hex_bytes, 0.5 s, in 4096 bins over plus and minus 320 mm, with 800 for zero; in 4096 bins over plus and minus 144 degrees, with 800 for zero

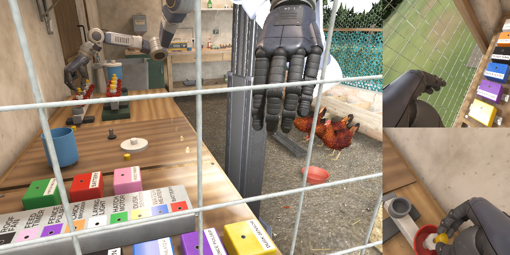R -502 237 1077, 0 100 0, -81 0 -59, 10, tips 15 33 124, 24 57 126, 6 59 125, -10 43 56, -22 42 51. L 108 111 342, 0 100 0, 37 0 93, 96, tips 15 12 123, 21 -106 124, 4 -106 125, -13 -107 122, -28 -104 102. Base. Camera 1221, -1 38 93, 100 2 0

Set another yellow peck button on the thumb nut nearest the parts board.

80A80C822800800800FFF800800800800800800800800800800800800800800800800800800800800800000800800800800800800800800800800800800800800800800800800
